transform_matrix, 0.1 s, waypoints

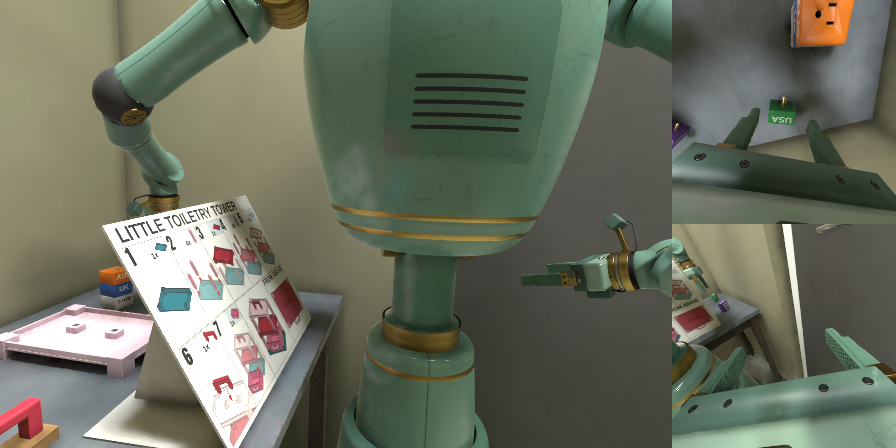R 146 -257 141, 71 65 -28, 68 -73 3, 110. L 315 567 97, 9 2 -100, 57 82 7, 66. Base. Camera -631 124 346, 99 3 -16, 4 -100 4
right matrix: 0.186 0.683 0.706 0.146 0.211 -0.730 0.650 -0.257 0.960 0.028 -0.280 0.141; gripper: 0.110
left matrix: -0.818 0.569 0.087 0.315 0.572 0.820 0.022 0.567 -0.059 0.068 -0.996 0.097; gripper: 0.066
base: 0.000 0.000 0.000

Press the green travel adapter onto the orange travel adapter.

right matrix: 0.187 0.679 0.710 0.146 0.208 -0.733 0.648 -0.257 0.960 0.026 -0.278 0.141
left matrix: -0.870 0.478 0.121 0.330 0.474 0.878 -0.056 0.562 -0.133 0.009 -0.991 0.093
base: 0.000 0.000 0.001
